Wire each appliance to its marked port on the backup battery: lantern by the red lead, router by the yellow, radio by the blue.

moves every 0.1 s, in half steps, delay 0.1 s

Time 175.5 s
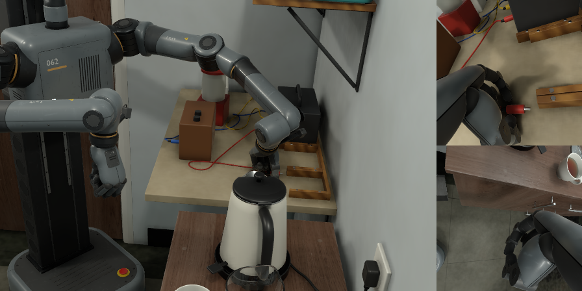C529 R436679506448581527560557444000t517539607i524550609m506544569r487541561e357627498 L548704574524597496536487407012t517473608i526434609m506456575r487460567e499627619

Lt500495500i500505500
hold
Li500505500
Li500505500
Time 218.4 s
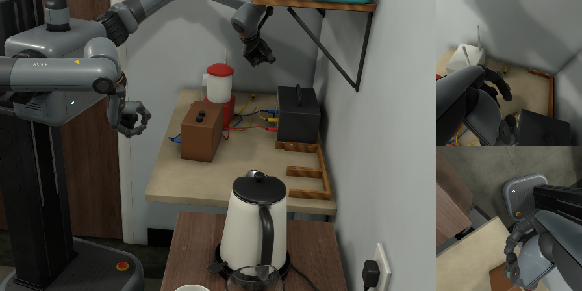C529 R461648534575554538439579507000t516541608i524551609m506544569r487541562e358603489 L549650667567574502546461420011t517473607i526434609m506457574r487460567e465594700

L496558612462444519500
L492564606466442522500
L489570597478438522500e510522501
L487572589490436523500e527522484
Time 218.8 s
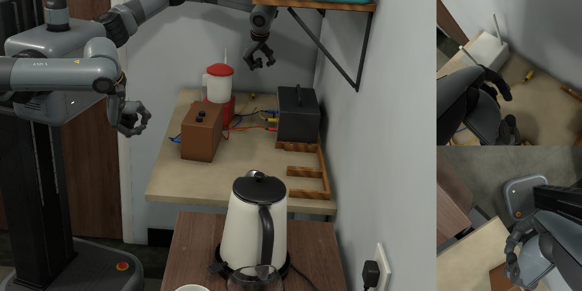C529 R461648534575554538439579507000t516541608i524552609m506544569r487541562e358603489 L547664692553585507579454461011t517473607i526434609m506457574r487460567e463601707

L488572577504436522500
L491572566516436525500
Ri500499499 L496574552522444526500
Rt501501498 L501576538522454522500
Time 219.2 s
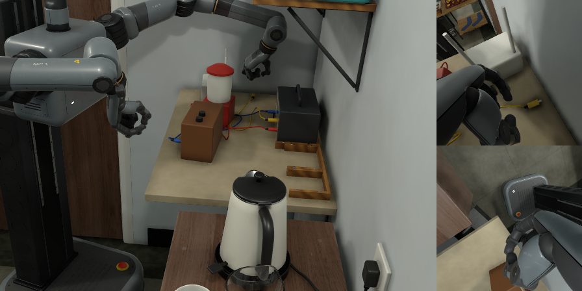C529 R461648534575554538439579507000t516541608i524552609m506544569r487541562e358603489 L544680709526591532596471503011t517473607i526434609m506457574r487460567e472608700

L500572522517472513500
L499560508
L498532502
L498508502500500498500
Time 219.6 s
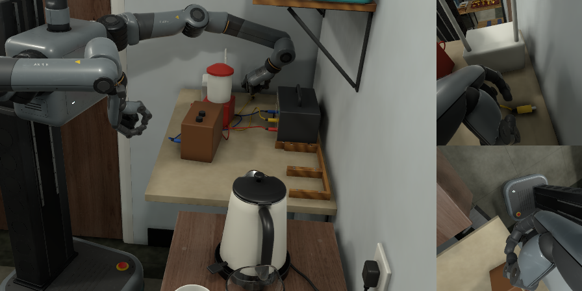C529 R461648534575554538439579507000t516541607i524552608m506544569r487541562e358603489 L543695713512589544596479517011t517473607i526434609m506457574r487460567e481623690

hold
L502500500
hold
hold
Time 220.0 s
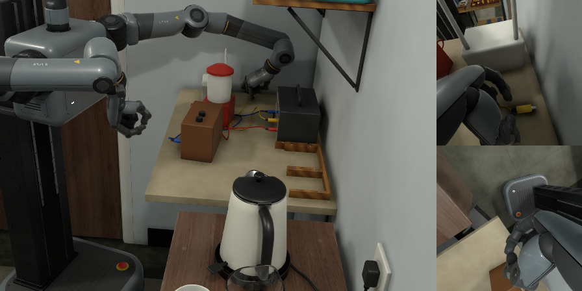C529 R461648534575554538439579507000t516541607i524551608m506544569r487541562e358603489 L543695713512589544596478517011t517473607i526434609m506457574r487460567e481623690

L498502504
L498504506
L497506508
L499508508
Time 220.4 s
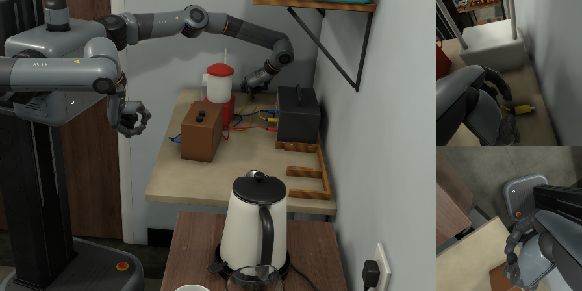C529 R461648534575554538439579507000t516541607i524551608m506544569r487541562e358603489 L543696714512589544596478517011t517473607i526434609m506457574r487460567e481624690

L497508508
L497508508
L497506508
L498508506
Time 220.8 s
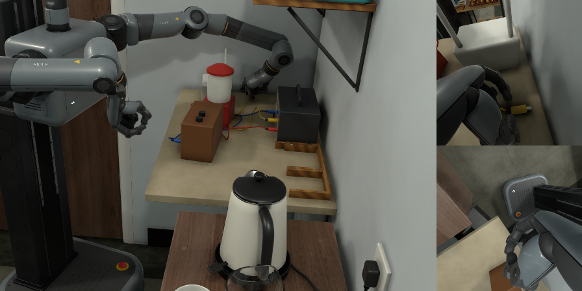C529 R461648534575554538439579507000t516541607i524551608m506544569r487541562e358603489 L543697716512589544596478517011t517473607i526434609m506457574r487460567e481625690

L498508506
L498510504
L498510504
L500510502502502500500
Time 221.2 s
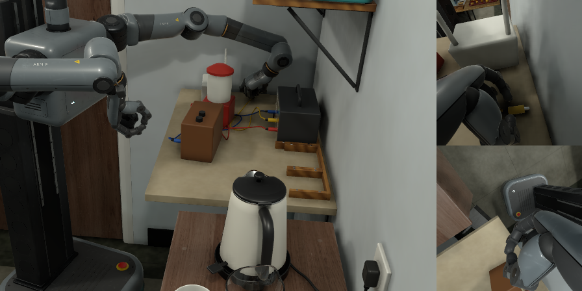C529 R461648534575554538439579507000t516541607i524551608m506544569r487541562e358603489 L542700717512589544596478517011t517473607i526434609m506457574r487460567e481626691

L500510502
L500510500500500500500
L500510500
L500510500
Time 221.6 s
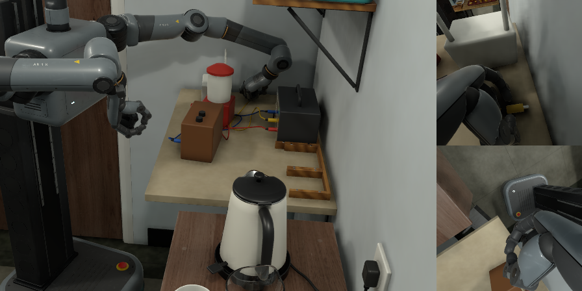C529 R461648534575554538439579507000t516541607i524551608m506544569r487541562e358603489 L542702717513589545596478516011t517473607i526434609m506457574r487460567e481627690

L500512500
L500512500
L500510500
L500500500
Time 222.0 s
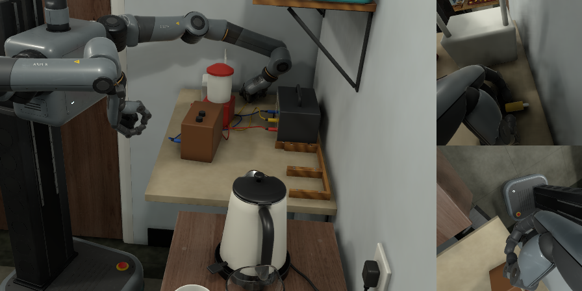C529 R461648534575554538439579507000t516541607i524551608m506544569r487541562e358603489 L542704717512589544596478516011t517473607i526434609m506457574r487460567e482629690

hold
hold
hold
Rt501502500
hold
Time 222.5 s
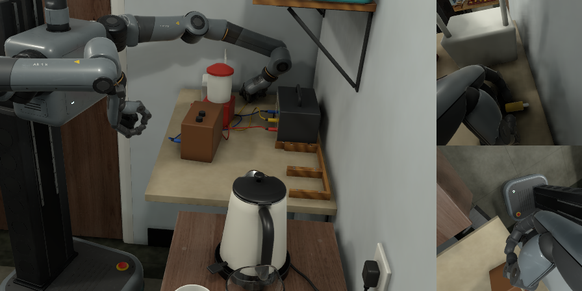C529 R461648534575554538439579507000t516541607i524552608m506544569r487541562e358603489 L542704717512589544596478516011t517473607i526434609m506457574r487460567e482629690

Lt500498500i500503499
Lt500495500i499505499
Li499505500
Li499505500
Li499505500
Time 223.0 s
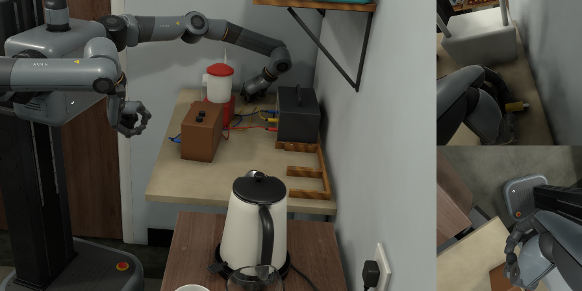C529 R461648534575554538439579507000t516541607i524552608m506544569r487541562e358603489 L542704717512589544596478516005t517469608i525439609m506457574r487460567e482629690

Li499505500
Lt500498500i499505500
Lt500497500i499505500
Rt500502499 Lt501498499i500502499
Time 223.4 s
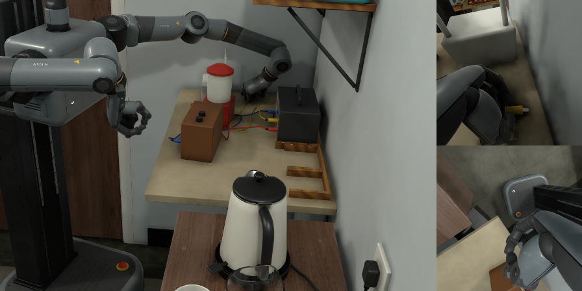C529 R461648534575554538439579507000t516541607i524552608m506544569r487541562e358603489 L542704717512589544596478516001t517468608i525444609m506457574r487460567e482629690

Lt501490496i499510494m500500498r500500498
Lt503483491i499516489m500500497r500500497
Rt501502499 Lt503480490i498519487
L500502500m500500497r500500497
